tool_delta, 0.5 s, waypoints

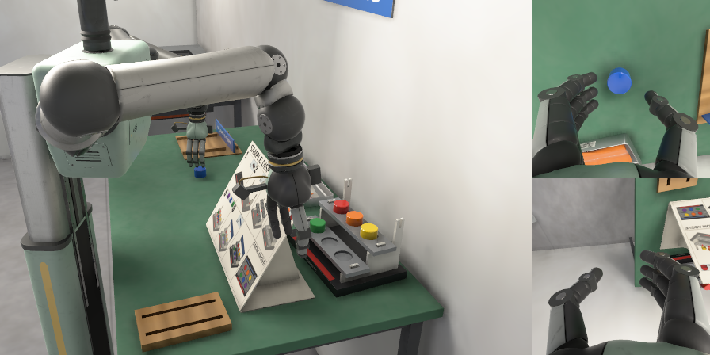R 55 485 774, 13 99 4, -28 0 96, 55, tips 0 -37 145, 23 35 147, 0 36 147, -23 35 146. L -241 726 1702, 0 100 0, 11 0 99, 70, tips 0 45 145, 23 -42 147, 0 -43 147, -23 -43 146. Base. Camera 1617, 0 43 90, 100 -1 0

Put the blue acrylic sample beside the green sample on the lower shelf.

R500500501500500500501t500499500i500500500m500499500r500500500 L501497540500500500501t500500500i500500500m500500500r500500500 B500500500
